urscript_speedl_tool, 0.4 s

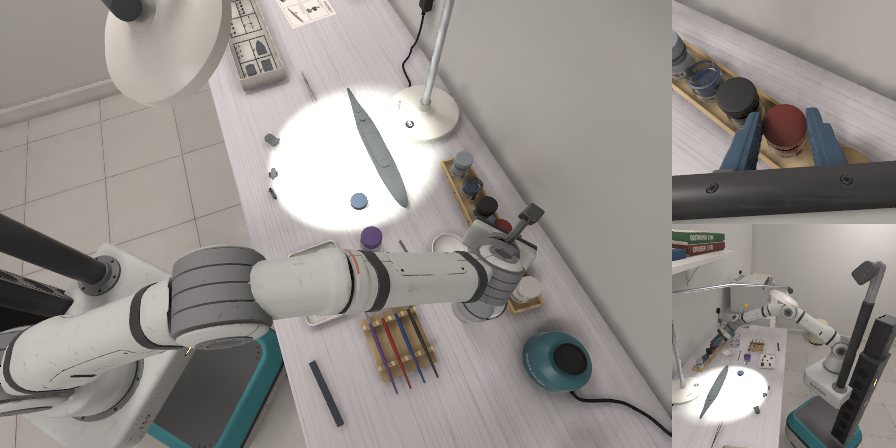R 295 651 285, 43 65 62, 82 0 -57, 38. Camera 718, -5 91 42, 100 6 0

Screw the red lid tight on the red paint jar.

speedl(in_tool([0.003, 0.000, 0.001, -0.51, 0.10, 0.45]), a=5)
rq_move(188)
